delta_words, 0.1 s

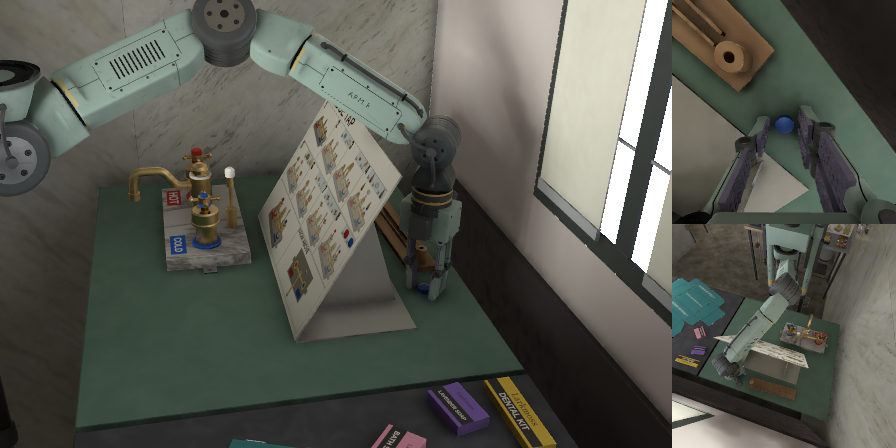R 162 675 1097, 0 100 0, 86 0 -51, 33. Base. Camera 1456, 1 46 89, 100 -2 0

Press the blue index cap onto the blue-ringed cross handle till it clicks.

R down 2 tipaway 0 B500500500
